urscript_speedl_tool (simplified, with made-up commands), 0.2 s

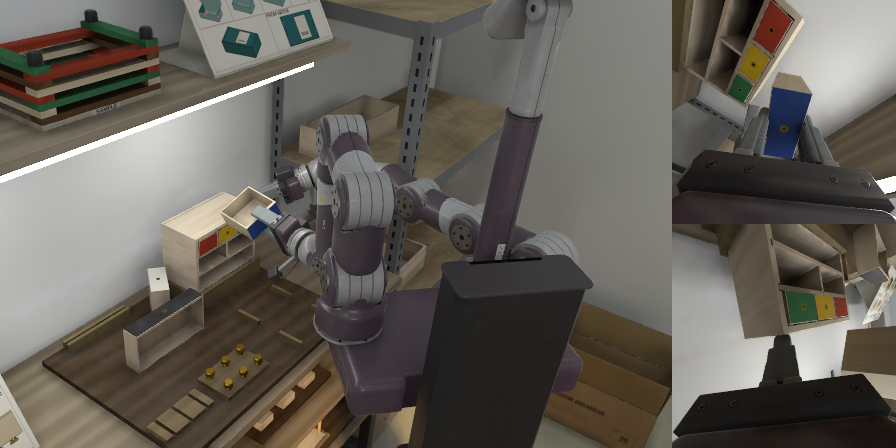R -142 807 1451, -90 38 -20, 21 0 -98, 0. L -105 768 1286, -69 4 72, -35 -90 -28, 40. Base. Camera 1042, 4 51 86, 100 -8 0

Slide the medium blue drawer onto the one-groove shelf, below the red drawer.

right: speedl(in_tool([0.000, 0.000, 0.000, 0.00, 0.00, 0.00]), a=5)
right: rq_move(254)
left: speedl(in_tool([0.035, -0.156, -0.028, -0.08, -0.01, 0.72]), a=5)
left: rq_move(172)
set_base([0.000, 0.000, 0.00])
